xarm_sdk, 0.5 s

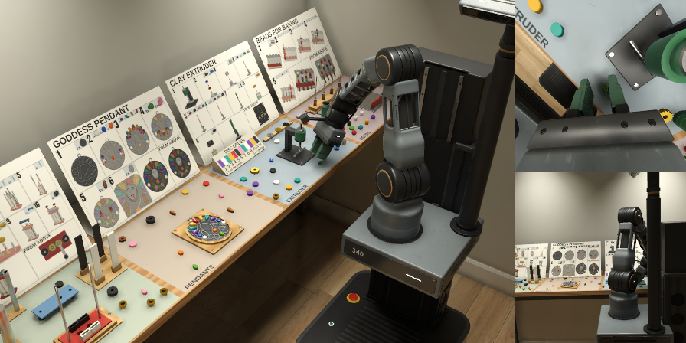R -50 -332 830, 36 -22 -91, -51 -86 0, 27. Base. Camera 1399 518 1879, -66 -50 -56, -60 80 0
arm.set_servo_cartesian([-50.3, -332.4, 829.6, -179.9, -25.0, -31.0])
arm.set_gripper_position(247)
base.move(0.0, 0.0, 0.0)

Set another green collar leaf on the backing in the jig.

arm.set_servo_cartesian([-51.5, -333.6, 820.6, -180.2, -25.0, -31.1])
base.move(0.1, 0.0, 0.0)
